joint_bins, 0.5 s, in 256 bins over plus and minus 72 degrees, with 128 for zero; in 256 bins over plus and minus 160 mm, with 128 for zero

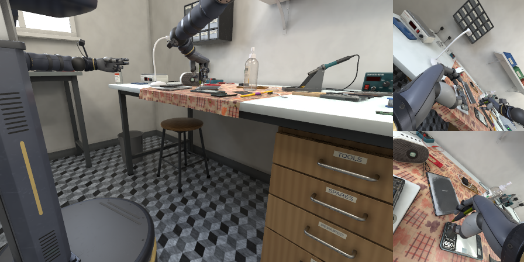R joints 67 36 -97 99 19 -75 101, 587 -167 818, 16 -4 -99, 93 -32 16, 23, tips 15 28 124, 24 66 125, 6 66 126, -10 41 61, -22 40 55. L joints -17 27 7 103 120 -36 -3, 471 229 905, 29 -96 0, -96 -29 0, 35, tips 15 -22 124, 24 -72 125, 6 -72 125, -10 -40 66, -22 -39 59. Torso joints 703. Base. Camera -283 -670 856, 82 49 -29, 52 -86 0

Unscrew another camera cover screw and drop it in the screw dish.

122 102 143 99 140 82 163 60 128 128 129 128 128 128 128 128 128 128 128 131 128 127 131 128 128 128 128 128 128 128 92 128 128 128 128 128 128 128 128 128 128 128 128 128 128 128 127 128 128 128
